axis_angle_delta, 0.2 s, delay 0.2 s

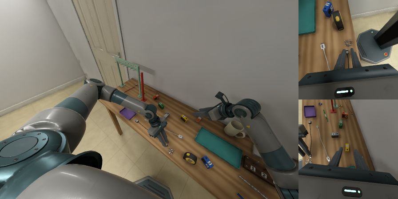R 623 -87 196, 38 48 -79, 82 -57 5, 47. L 411 48 41, -15 -51 -85, -96 28 0, 21. Base. Head 25 45. Camera 129 34 715, 64 30 -71, 42 -91 0

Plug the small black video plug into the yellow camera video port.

right position: 4.0 4.9 -9.7; rotation: -0.47 0.62 0.63 7.3
left position: 0.0 0.0 0.0
base: 0.0 0.0 0.0
